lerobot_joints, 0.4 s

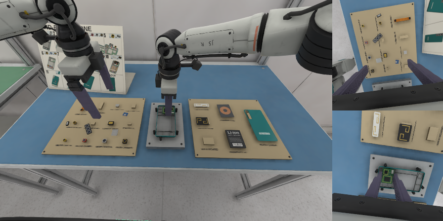R joints 105 2 -117 69 -66 72 -31, 511 6 44, -1 0 -100, -100 -1 1, 35. L joints 103 47 -93 100 -80 95 -36, 465 228 137, 0 0 -100, 100 1 0, 128. Torso joints 382. Base. Head 2 50. Camera 147 3 459, 65 2 -76, 3 -100 0
{"right_j1.pos": 104.6, "right_j2.pos": 2.2, "right_j3.pos": -116.7, "right_j4.pos": 69.4, "right_j5.pos": -65.6, "right_j6.pos": 71.9, "right_j7.pos": -30.5, "right_grip.pos": 27, "left_j1.pos": 102.7, "left_j2.pos": 47.1, "left_j3.pos": -92.9, "left_j4.pos": 99.9, "left_j5.pos": -80.2, "left_j6.pos": 95.0, "left_j7.pos": -36.3, "left_grip.pos": 100, "t1.pos": 382.1, "forward.pos": 0.0, "left.pos": 0.0, "turn_left.pos": 0.0, "pan.pos": 2.0, "tilt.pos": 49.6}

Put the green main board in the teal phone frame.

{"right_j1.pos": 104.6, "right_j2.pos": 2.1, "right_j3.pos": -116.8, "right_j4.pos": 69.5, "right_j5.pos": -65.6, "right_j6.pos": 71.8, "right_j7.pos": -30.1, "right_grip.pos": 39, "left_j1.pos": 102.7, "left_j2.pos": 47.1, "left_j3.pos": -92.9, "left_j4.pos": 99.9, "left_j5.pos": -80.2, "left_j6.pos": 95.0, "left_j7.pos": -36.3, "left_grip.pos": 100, "t1.pos": 382.1, "forward.pos": 0.0, "left.pos": 0.0, "turn_left.pos": 0.0, "pan.pos": 2.0, "tilt.pos": 49.5}
